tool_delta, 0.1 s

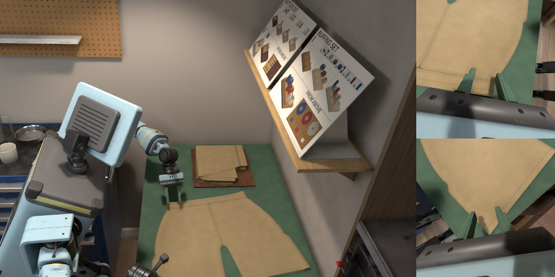R -122 1192 810, 23 84 49, 90 1 -43, 42. L -108 1183 1235, 16 74 -65, -97 2 -23, 44. Base. Camera 1241, 2 56 83, 100 -4 0

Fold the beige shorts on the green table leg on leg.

R491499513 L488500513500500500500 B500500500
